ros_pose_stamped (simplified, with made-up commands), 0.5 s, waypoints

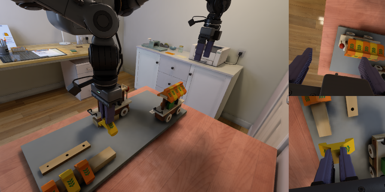R 516 -234 166, 1 0 -100, -100 2 -1, 15. L 604 238 330, 0 0 -100, 0 -100 0, 94. Base. Camera 839 -454 486, -54 67 -51, 74 66 9
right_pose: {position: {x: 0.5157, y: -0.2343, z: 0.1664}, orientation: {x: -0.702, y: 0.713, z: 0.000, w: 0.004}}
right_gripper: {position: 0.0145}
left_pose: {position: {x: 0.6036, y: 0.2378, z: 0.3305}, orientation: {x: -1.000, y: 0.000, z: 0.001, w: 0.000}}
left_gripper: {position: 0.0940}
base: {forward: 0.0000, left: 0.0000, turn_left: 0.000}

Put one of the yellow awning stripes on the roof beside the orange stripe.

right_pose: {position: {x: 0.4217, y: -0.1663, z: 0.2651}, orientation: {x: -0.705, y: 0.709, z: 0.002, w: 0.000}}
right_gripper: {position: 0.0000}
left_pose: {position: {x: 0.6036, y: 0.2376, z: 0.3309}, orientation: {x: -1.000, y: 0.000, z: 0.000, w: 0.000}}
